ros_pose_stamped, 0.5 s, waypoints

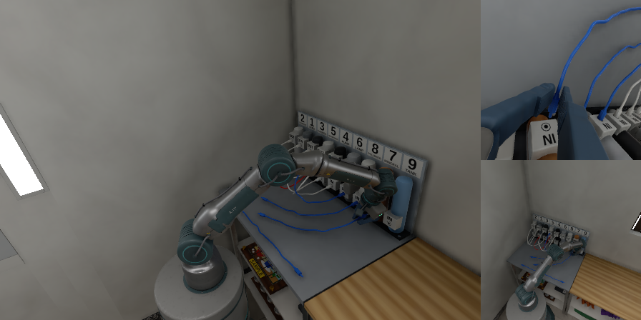R 659 -148 71, 5 41 -91, 1 91 41, 12. Base. Camera -55 -765 867, 33 82 -48, 89 -43 -13
pose: {position: {x: 0.6591, y: -0.1482, z: 0.0711}, orientation: {x: 0.009, y: 0.978, z: 0.207, w: 0.024}}
gripper: {position: 0.0120}
base: {forward: 0.0000, left: 0.0000, turn_left: 0.000}

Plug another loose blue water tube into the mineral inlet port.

pose: {position: {x: 0.6663, y: -0.1472, z: 0.0671}, orientation: {x: 0.009, y: 0.978, z: 0.207, w: 0.024}}
gripper: {position: 0.0100}
base: {forward: 0.0001, left: -0.0005, turn_left: 0.000}
